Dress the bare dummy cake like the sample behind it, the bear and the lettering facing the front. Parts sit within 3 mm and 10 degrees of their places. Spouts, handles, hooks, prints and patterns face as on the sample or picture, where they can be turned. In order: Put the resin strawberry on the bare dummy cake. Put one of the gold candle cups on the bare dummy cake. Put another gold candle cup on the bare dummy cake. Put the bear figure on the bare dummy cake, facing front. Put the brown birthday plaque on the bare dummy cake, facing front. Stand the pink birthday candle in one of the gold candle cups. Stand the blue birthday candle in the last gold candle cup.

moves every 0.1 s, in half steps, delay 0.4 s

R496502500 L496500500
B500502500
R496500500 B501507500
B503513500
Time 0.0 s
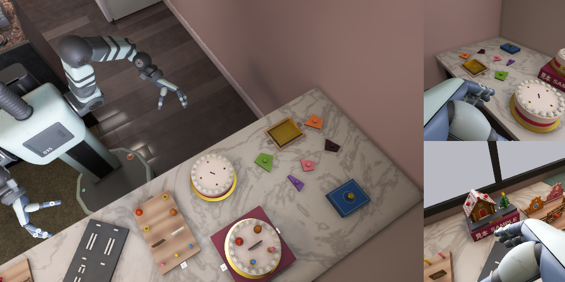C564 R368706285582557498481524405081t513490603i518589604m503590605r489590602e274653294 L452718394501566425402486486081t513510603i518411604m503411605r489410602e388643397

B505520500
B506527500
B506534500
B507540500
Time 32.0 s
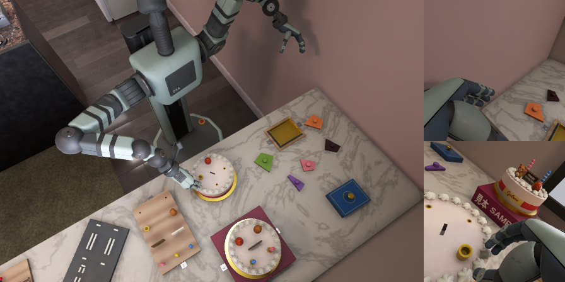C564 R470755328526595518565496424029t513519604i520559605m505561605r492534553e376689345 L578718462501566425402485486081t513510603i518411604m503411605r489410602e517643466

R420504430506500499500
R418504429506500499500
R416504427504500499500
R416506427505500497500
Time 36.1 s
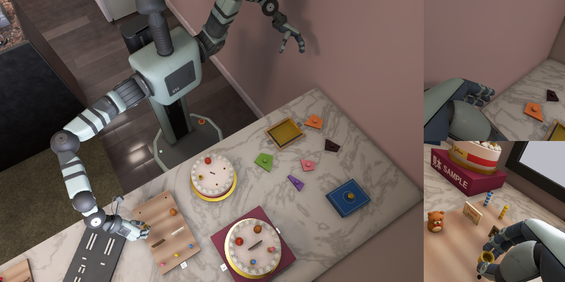C564 R425761287529591531573500432012t513527604i520553605m505552605r492534552e363702349 L578718462501566425402485486081t513510603i518411604m503411605r489410602e517643465

R577478545498464500500
R575480545498464498500
R575484545500464498500
R575486545500464500500r500501499
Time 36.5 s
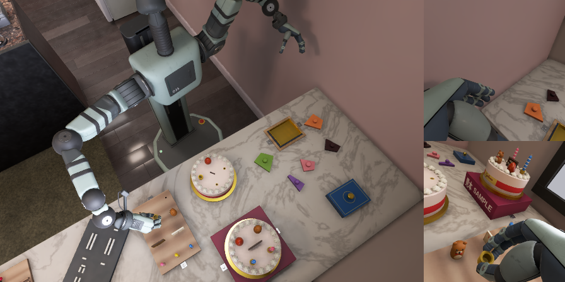C564 R438752295519591537588500453013t512526604i520552605m505551605r492534550e371695346 L578718462501566425402485486081t513510603i518411604m503411605r489410602e517643465

R577488545498464500500
R579490545498464500500
R577492547498464500500
R577494547498464498500
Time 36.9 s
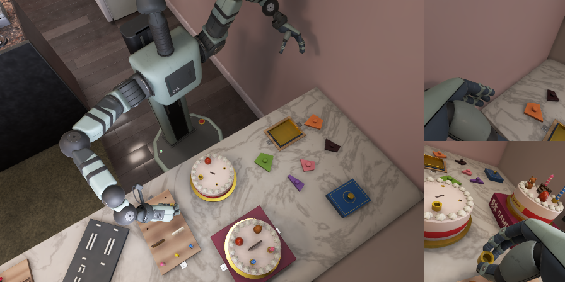C564 R454748304509591541598499479013t512527604i520552605m505551605r492535548e382690342 L578718462501566425402485486081t513510603i518411604m503411605r489410602e517643465

R575496545500464498500
R575498545500466500500
R575500545498466500500
R571504544498464498500
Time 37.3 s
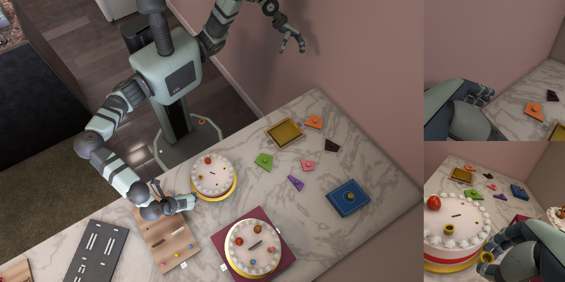C564 R471747314498591541600500506013t512527604i520552605m505551605r492535547e396686339 L578718462501566425402485486081t513510603i518411604m503411605r489410602e517643466

R562510538498464498500
R536520525498472500500
R512524510500482500500
R500516502500492500500
